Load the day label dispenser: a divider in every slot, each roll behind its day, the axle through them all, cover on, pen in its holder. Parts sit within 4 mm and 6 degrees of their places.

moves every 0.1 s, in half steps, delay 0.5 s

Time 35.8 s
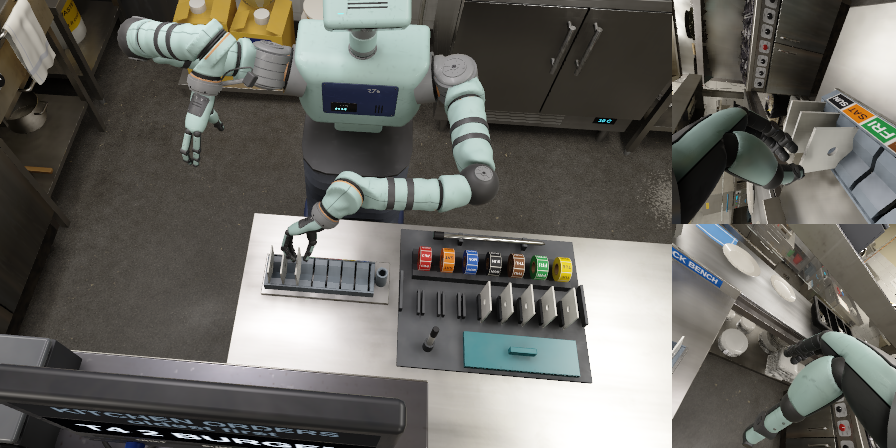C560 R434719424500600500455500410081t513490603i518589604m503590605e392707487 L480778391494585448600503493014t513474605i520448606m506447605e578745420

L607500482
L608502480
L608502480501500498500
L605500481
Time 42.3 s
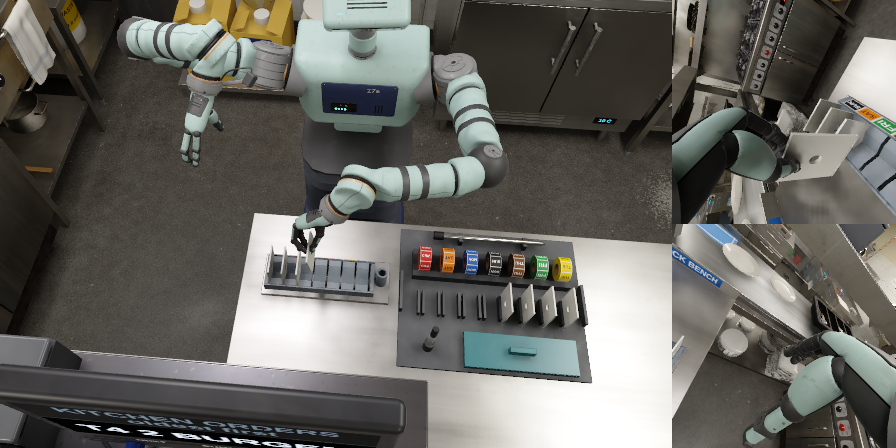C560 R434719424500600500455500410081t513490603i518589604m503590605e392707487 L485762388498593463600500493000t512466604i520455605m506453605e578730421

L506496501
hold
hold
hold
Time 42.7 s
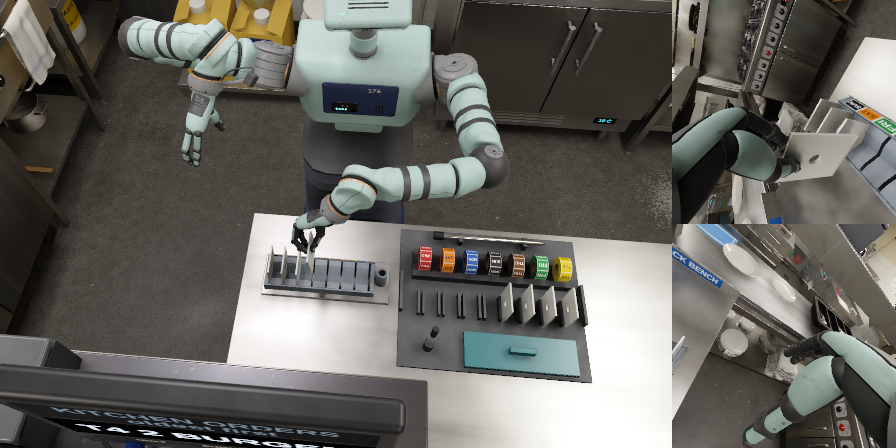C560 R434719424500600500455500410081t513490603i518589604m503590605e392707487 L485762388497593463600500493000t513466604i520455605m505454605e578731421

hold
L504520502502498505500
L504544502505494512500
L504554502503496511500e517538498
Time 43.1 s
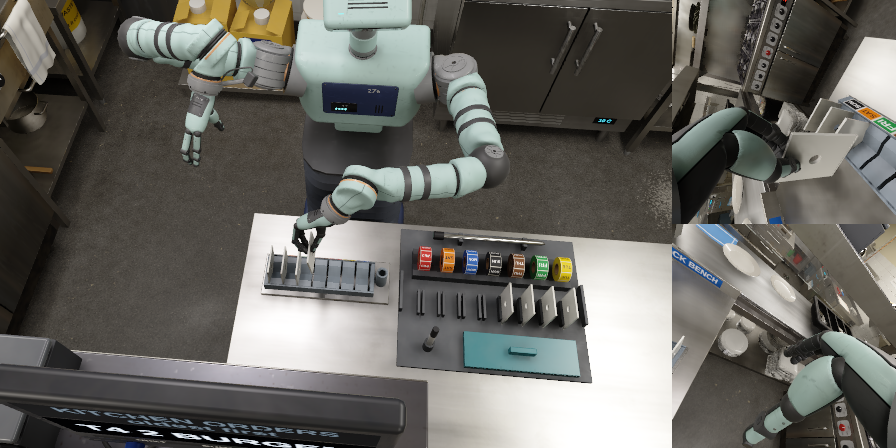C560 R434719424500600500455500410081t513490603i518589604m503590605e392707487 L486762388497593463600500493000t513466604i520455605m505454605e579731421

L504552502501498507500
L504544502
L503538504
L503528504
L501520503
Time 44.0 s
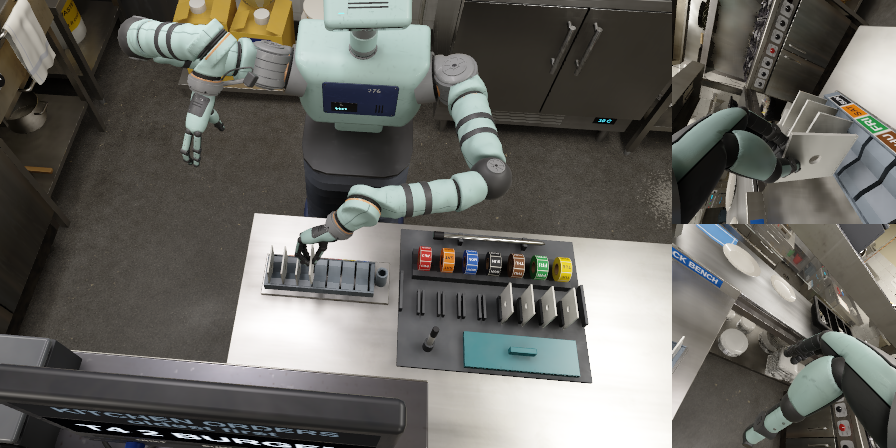C560 R434719424500600500455500410081t513490603i518589604m503590605e392707488 L486777388492593465600507496000t513466604i520455605m505454605e583741421

L502504508493500501500
L504510514486500501500
L504514518478500502500
L503516520478500502500
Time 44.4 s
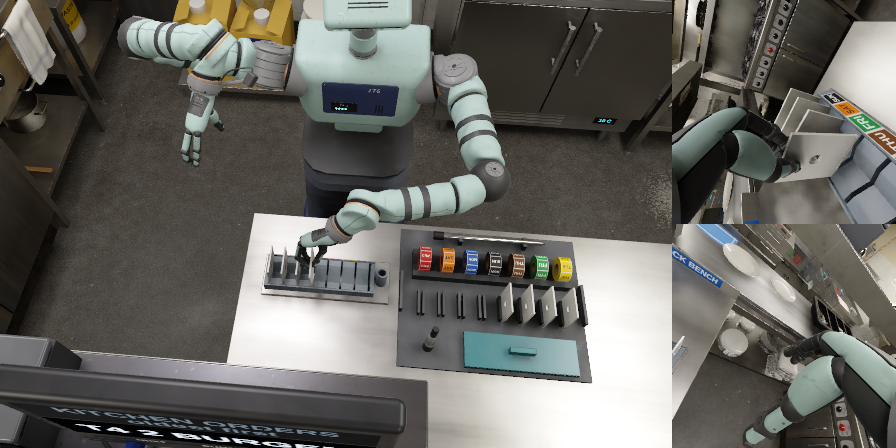C560 R434719424500600500455500410081t513490603i518589604m503590605e392707488 L486781388492593465600507496000t513466604i520455605m505454605e583743421

L502516513486500501500
L502514505t501492497i499505498m500505498
L503508504t500497499i500502499m500502499
Lt500501500i500499500m500499500
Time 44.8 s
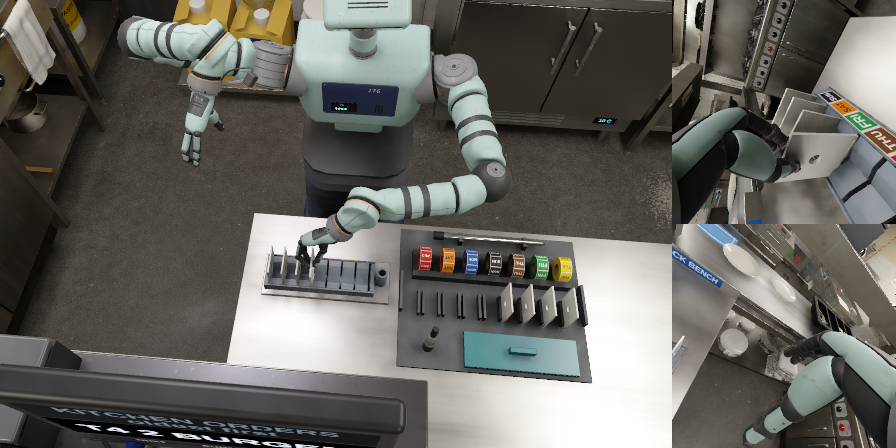C560 R434719424500600500455500410081t513490603i518589604m503590605e392707488 L486782389491591460600507495000t513466604i520455605m505454605e584744421

Lt500501500i500498500m500498500
Lt500501500i500498500m500498500
Lt500502500i500498500m500497500
Lt500504500i500496500m500496500
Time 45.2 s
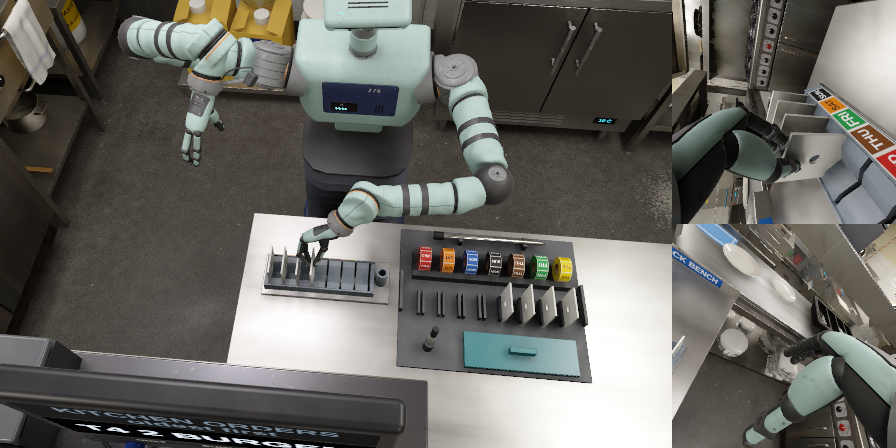C560 R434719424500600500455500410081t513490603i518589604m503590605e392707488 L486786391491586450600508495000t513466604i520455605m505454605e585747421

Lm500498500
Lt500503500
hold
L502492501
L504468502
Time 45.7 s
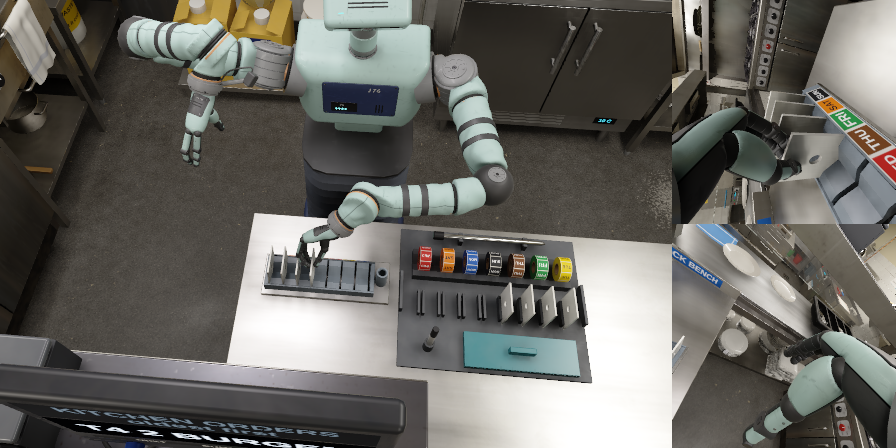C560 R434719424500600500455500410081t513490603i518589604m503590605e392707488 L486787391491586450600508495004t512469605i520452605m506451605e585747421

L511444501t501503500i500498500m500498500
L536450496i500497500m500497500
L564470491
L589488486498500499500t500501500
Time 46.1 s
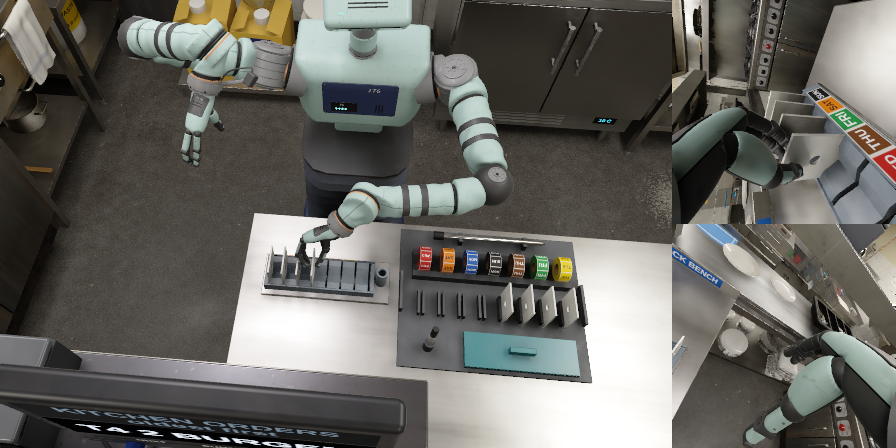C560 R434719424500600500455500410081t513490603i518589604m503590605e392707488 L486787391491586450600508495011t512472605i520449605m506449605e585747421

L605496481499500497500
L610498481499500497500
L610500481499500497500
L610502481
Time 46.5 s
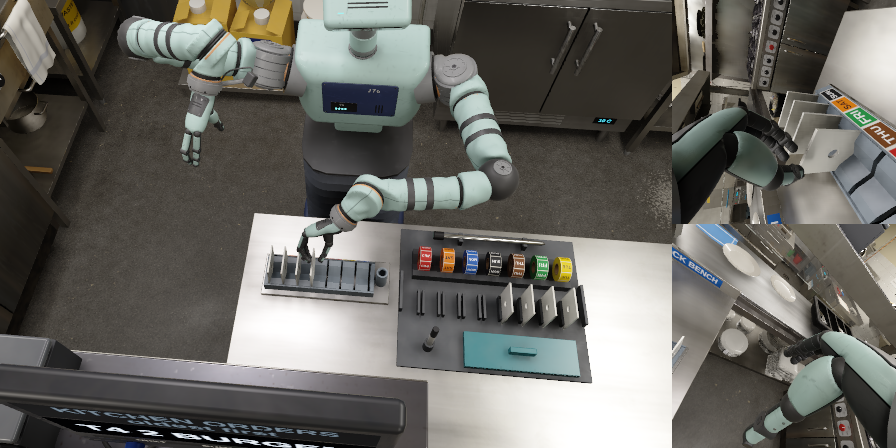C560 R434719424500600500455500410081t513490603i518589604m503590605e392707488 L489778390491586450600508495015t513474605i520447605m506447605e589742422

L610500481499502497500
L610500481500502496500
L610500481
L608500480499500497500
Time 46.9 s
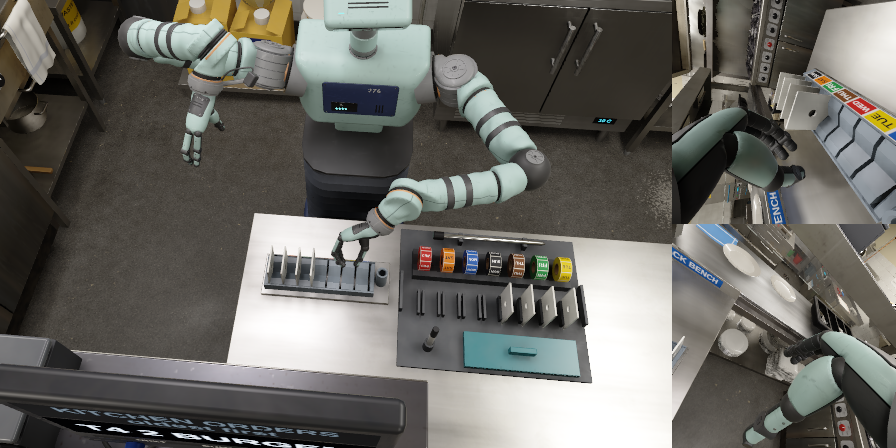C560 R434719424500600500455500410081t513490603i518589604m503590605e392707488 L511777386491586449600507494017t513475605i520446605m506446605e607741428

L607500482e544496548
L607500482499500497500e537494545
L608500480500500496500e530500538
L608500480e523500533
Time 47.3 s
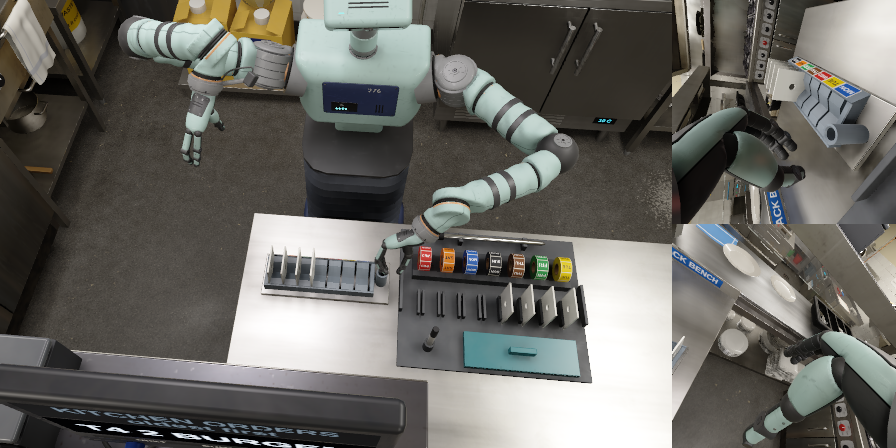C560 R434719424500600500455500410081t513490603i518589604m503590605e392707488 L535778382492586449600505493017t513475605i520446605m506446605e623741439

L607500482499500497500
L607500482497500496500
L605500481
L592500485499500497500
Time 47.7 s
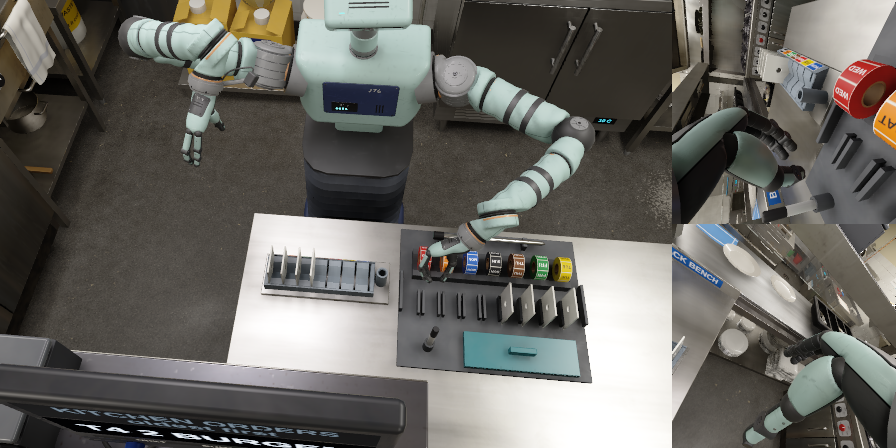C560 R434719424500600500455500410081t513490603i518589604m503590605e392707487 L556778379493586449600504493017t513475605i520446605m506446605e633740451

L571500490
L539498496
hold
L499496502
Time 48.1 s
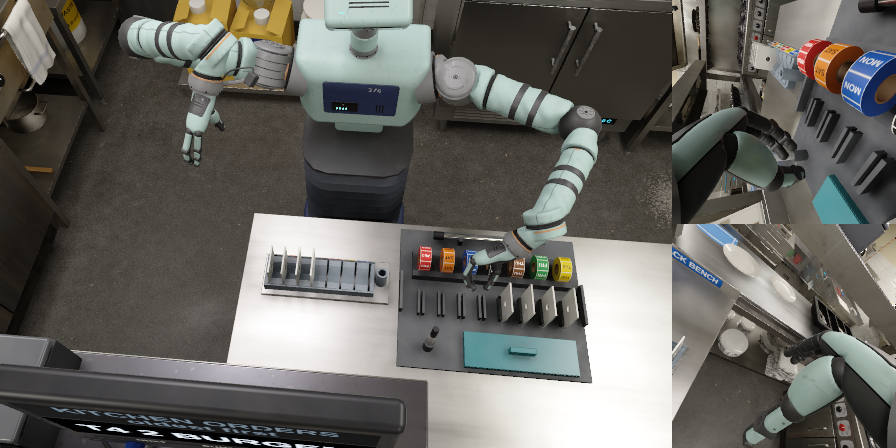C560 R434719424500600500455500410081t513490603i518589604m503590605e392707488 L583779374495585448600502493017t513475605i520446605m506446605e638740458

hold
hold
hold
hold
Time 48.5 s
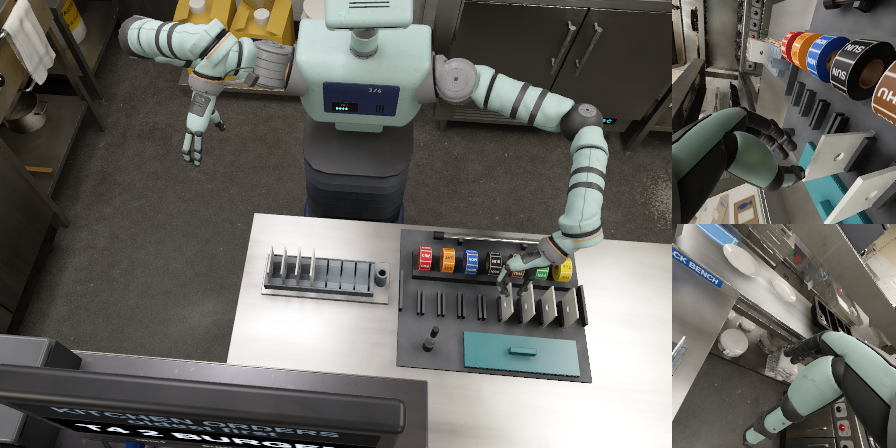C560 R434719424500600500455500410081t513490603i518589604m503590605e392707488 L599779371495585448600501492017t513475605i520446605m506446605e640741460

L496498503
hold
hold
L499496502
hold
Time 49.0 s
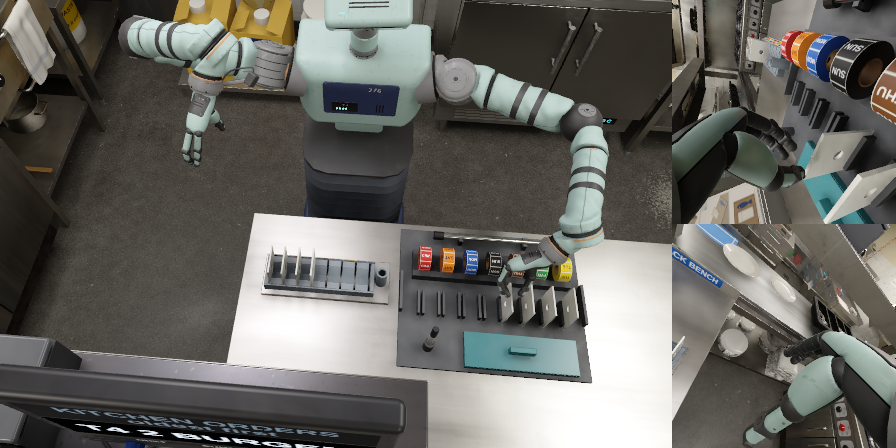C560 R434719424500600500455500410081t513490603i518589604m503590605e392707487 L599779371496585448600500493017t513475605i520446605m506446605e640741460

hold
Le498526495
Le498548492
L499498502e495558493
Le490558488
Le487558486
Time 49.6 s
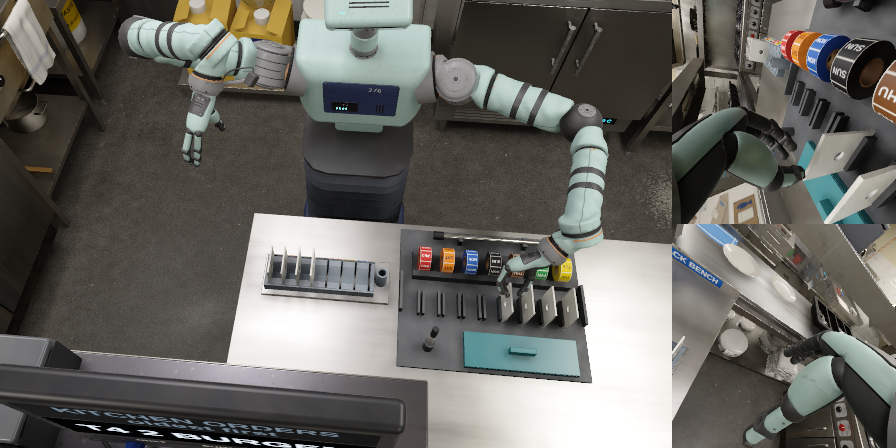C560 R434719424500600500455500410081t513490603i518589604m503590605e392707487 L598779371496585448600500493017t513475605i520446605m506446605e640741460

Le482562486
Le477564483
Le475554482
hold
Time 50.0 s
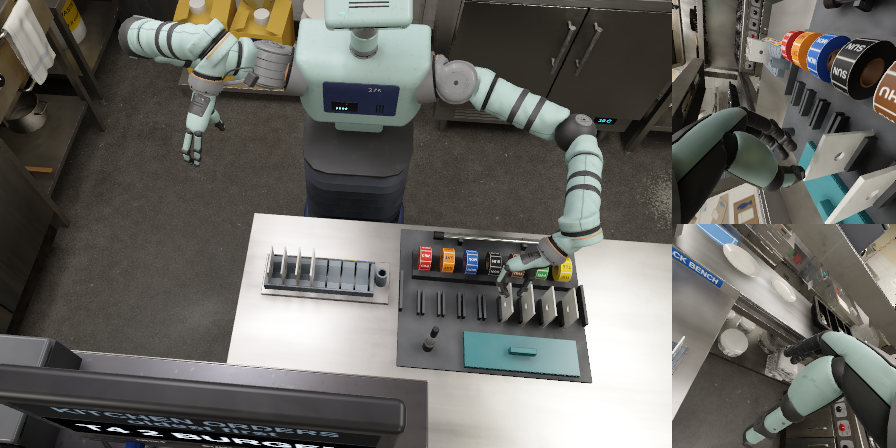C560 R434719424500600500455500410081t513490603i518589604m503590605e392707488 L598779371496585448600501493017t513475605i520446605m506446605e639749459

hold
hold
L503514504
L505532503t500497500i500503500m500502500
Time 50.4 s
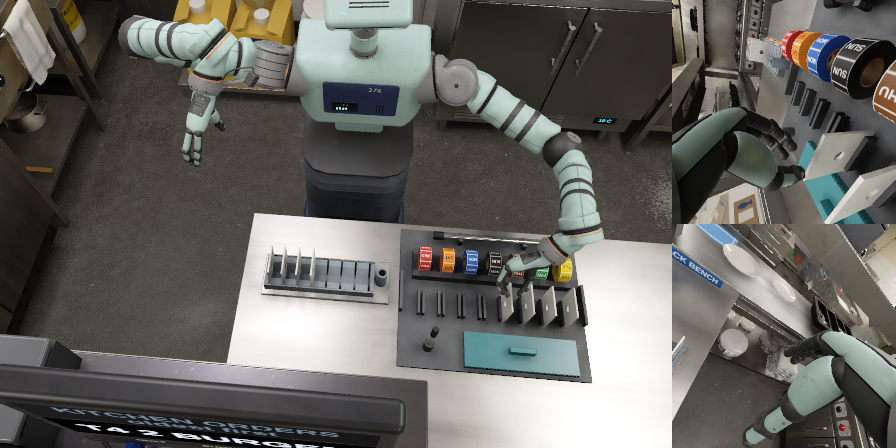C560 R434719424500600500455500410081t513490603i518589604m503590605e392707488 L598779371496585448600501493017t513475605i520446605m506446605e636762457

L504536502t500495500i500505500m500505500
L500532500t500495500i500505500
L499520502t500495500i499506500m500505500
Lt500495500i499506500m500505500
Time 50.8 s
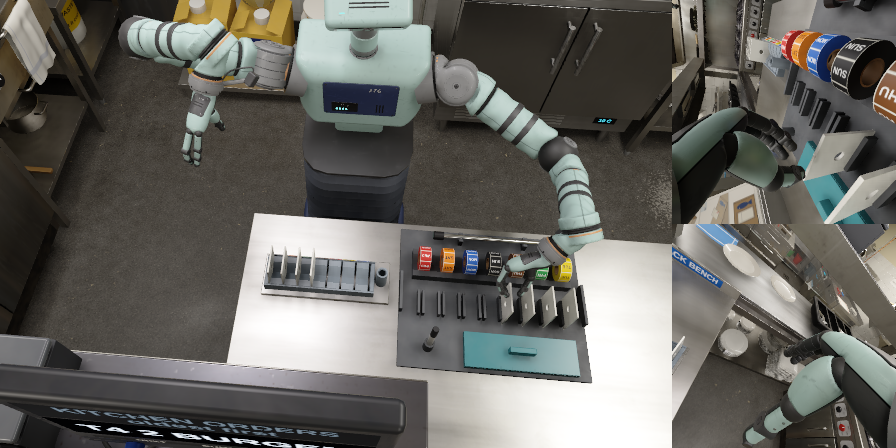C560 R434719424500600500455500410081t513490603i518589604m503590605e392707487 L598780371496585448600500493017t513475605i520446605m506446605e634766456

Lt500495500i500506500m500505500
Lt500495500i500505500m500505500
Lt500497499i500502499m500501500
Lt501492497i499504498m499502498
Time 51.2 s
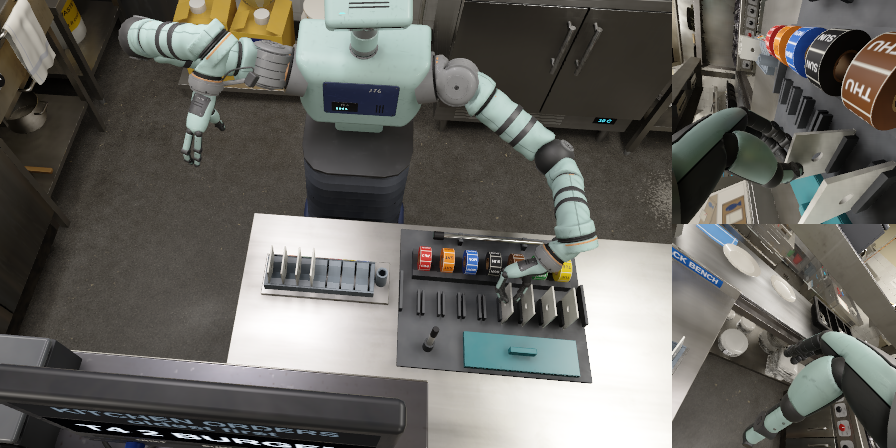C560 R434719424500600500455500410081t513490603i518589604m503590605e392707487 L599787371496585448600501493009t513471605i521450605m506450605e634770457

L499494502t501487495i498506497m499504497
L499470502t501486494i498505497
L501442503i498505497
L499418502i499505497
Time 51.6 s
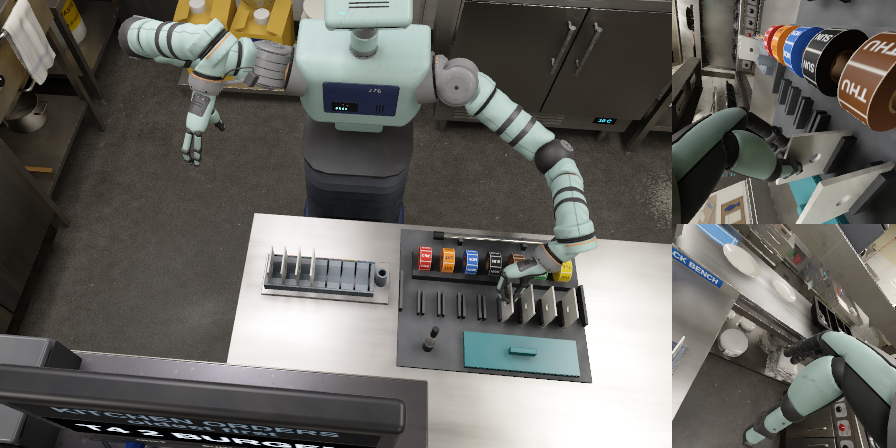C560 R434719424500600500455500410081t513490603i518589604m503590605e392707487 L599788371496585448600500493001t513468605i521455606m506454606e634771458

L496404503t502487495i499504497
L488404505
L474416507501500498500
L442446510503500499500
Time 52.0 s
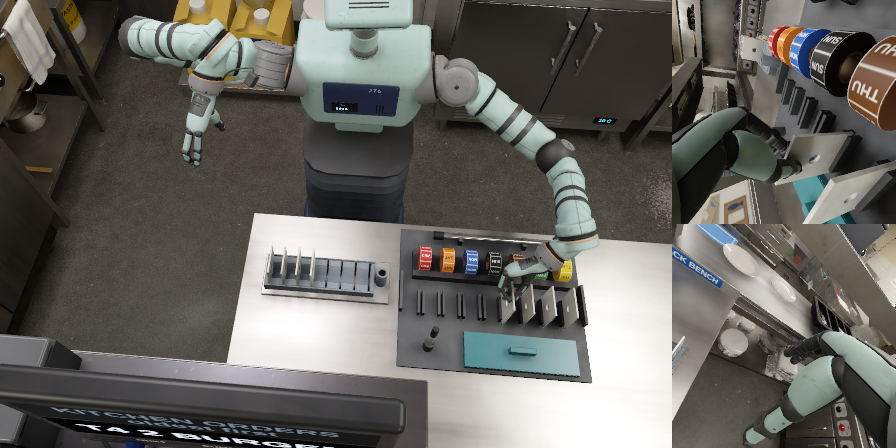C560 R434719424500600500455500410081t513490603i518589604m503590605e392707487 L599784371496585448600500493000t513468605i520456606m505455604e634769457

L413476515504500500500
L399492519504500500500
L394498521504502500500e471510469
L391500522504502500500e465512463
